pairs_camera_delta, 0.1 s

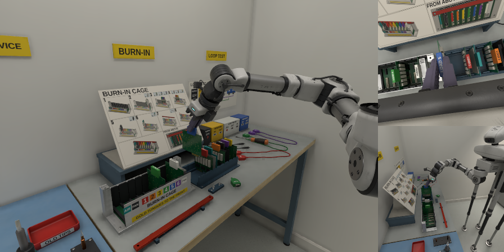R 11 6 754, -40 67 62, 71 -20 67, 9. Base. Camera 1311, 1 -96 -29

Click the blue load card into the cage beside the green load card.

position x=-26 y=-21 z=-33 grip=-9 | base forward=+0 left=+0 turn_left=+0.0
